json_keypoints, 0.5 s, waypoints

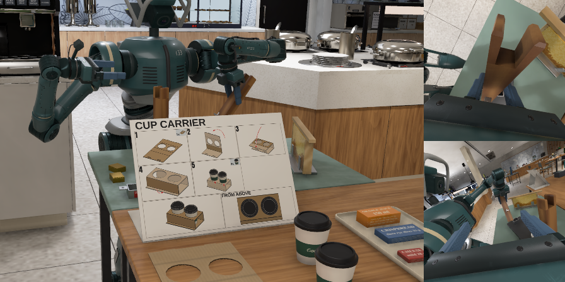R 314 -269 327, 6 100 -7, 98 -7 -17, 110. L 377 157 209, -11 32 -94, 99 6 -10, 40. Base. Camera 1907 -880 572, -82 51 -27, 52 85 3
{"right": {"points": [307.1, -388.1, 335.7, 249.8, -264.2, 338.6, 377.5, -272.9, 315.9]}, "left": {"points": [390.6, 119.1, 321.8, 406.8, 158.7, 205.8, 347.4, 155.3, 211.7]}, "base": [0.0, 0.0, 0.000]}

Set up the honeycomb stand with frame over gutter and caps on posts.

{"right": {"points": [306.8, -388.4, 335.8, 249.6, -264.5, 338.8, 377.3, -273.2, 316.1]}, "left": {"points": [432.1, -4.9, 312.6, 433.1, 91.7, 237.8, 388.5, 81.9, 238.4]}, "base": [0.1, -0.1, 0.000]}
